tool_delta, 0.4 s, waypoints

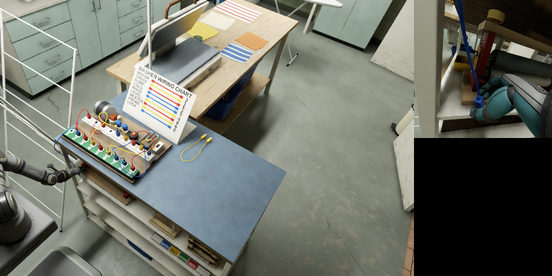R -582 1481 1018, -9 85 53, 90 -16 41, 32, tips 13 17 105, 18 62 105, 3 61 105. Base. Camera 2156, 9 73 68, 99 -12 0

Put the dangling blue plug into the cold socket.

R500499501501500500485t500509500i500492500m500493501 B500500500
